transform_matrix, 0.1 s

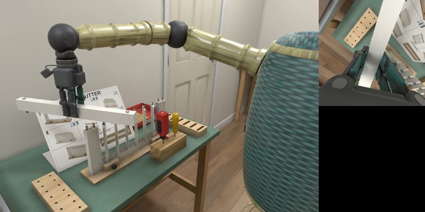R 718 247 324, 1 1 -100, 29 -96 -1, 28. Base. Camera 113 673 623, 48 -78 -39, -85 -53 0
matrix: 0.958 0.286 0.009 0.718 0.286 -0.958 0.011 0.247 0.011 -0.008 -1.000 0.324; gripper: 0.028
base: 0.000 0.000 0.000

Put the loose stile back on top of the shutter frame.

matrix: 0.898 0.440 0.000 0.713 0.440 -0.898 0.007 0.207 0.003 -0.006 -1.000 0.324; gripper: 0.000
